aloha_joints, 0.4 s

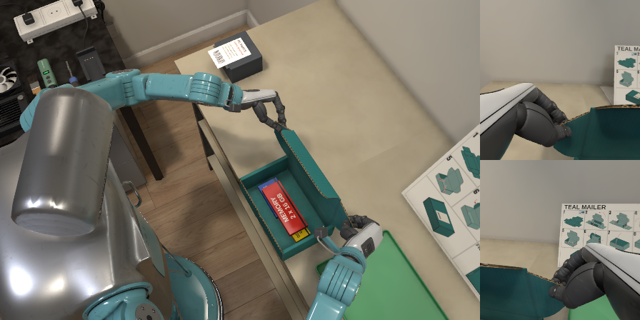R joints 42 47 -28 109 56 -58 60, 567 -194 184, 10 66 -75, 99 -16 0, 0, tips 15 40 123, 21 50 124, 4 53 125. L joints 44 35 -38 120 27 -73 88, 551 107 185, 23 -63 -74, -94 -35 0, 0, tips 15 -40 124, 21 -50 125, 4 -52 125. Torso joints 280. Base. Camera 232 -436 1209, 16 43 -89, 89 -44 -6
[0.768, 0.607, -0.667, 2.090, 0.474, -1.265, 1.527, 0.00, 0.015, -0.040, 0.124, 0.021, -0.050, 0.125, 0.004, -0.052, 0.125, 0.729, 0.819, -0.496, 1.901, 0.976, -1.015, 1.040, 0.00, 0.015, 0.040, 0.123, 0.021, 0.050, 0.124, 0.004, 0.053, 0.125, 0.280, 0.000, 0.000, 0.000]

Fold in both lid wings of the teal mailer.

[0.738, 0.546, -0.690, 2.161, 0.296, -1.416, 1.668, 0.00, 0.020, -0.076, 0.103, 0.018, -0.024, 0.110, 0.005, -0.038, 0.118, 0.635, 0.784, -0.466, 2.084, 0.630, -1.149, 1.415, 0.00, 0.020, 0.074, 0.104, 0.019, 0.030, 0.111, 0.005, 0.038, 0.117, 0.280, 0.000, 0.000, 0.000]
